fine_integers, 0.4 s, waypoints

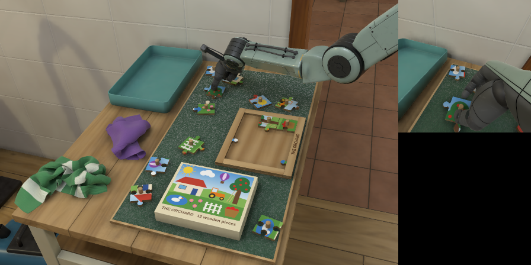R 819 76 874, 37 23 -90, 51 -86 0, 16, tips 19 31 148, 20 81 150, 8 52 89, -13 48 80. Camera -191 860 1674, 64 -44 -62, -60 -80 -6
81932,7643,87436,-28409,-7816,-6519,1628,1938,3121,14823,2048,8102,14986,833,5216,8895,-1346,4837,7955

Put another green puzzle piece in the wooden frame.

81870,7644,85951,-28410,-7819,-6524,781,1953,3686,14821,2056,7395,14990,822,5283,8826,-1344,4837,7965
